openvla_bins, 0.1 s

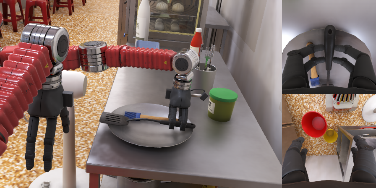R -207 113 736, -9 90 42, 5 -42 91, 126, tips 18 -74 147, 18 74 147, -18 74 147, -18 -74 147. L 121 110 1130, -9 90 42, -5 42 -91, 22, tips 18 20 131, 18 -18 131, -18 -17 131, -18 18 131. Camera 1331, 9 -90 -42

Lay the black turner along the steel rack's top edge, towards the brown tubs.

128 128 128 128 128 128 255 128 128 128 128 128 128 128 128 128 128 128 128 128 125 126 128 128 128 13 128 126 127 128 131 127 128 130 127 128 125 126
